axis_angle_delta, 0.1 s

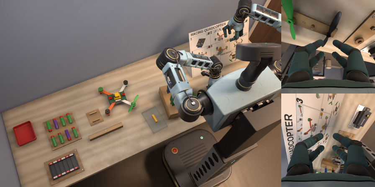R 424 -278 269, 0 0 -100, -96 -27 0, 22, tips 19 -19 131, 19 19 131, -19 19 131, -19 -18 131. L 220 -104 74, -32 -13 -94, 38 -92 0, 22, tips 18 19 131, 19 -19 131, -19 -19 131, -19 19 131. Base. Camera -275 679 1477, 42 -23 -88, -44 -90 3

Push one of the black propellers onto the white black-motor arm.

right position: 0.0 0.0 0.0; gripper: 2.2; index: 0.0 0.1 0.0; middle: 0.0 -0.1 0.0; ring: 0.0 0.0 0.0
left position: -0.4 -0.3 -1.8; rotation: -0.45 -0.37 -0.82 0.5; gripper: 2.2; thumb: 0.0 0.0 0.0; index: 0.0 -0.1 0.0; middle: 0.0 -0.1 0.0; ring: 0.0 0.0 0.0
base: 0.0 0.0 0.0
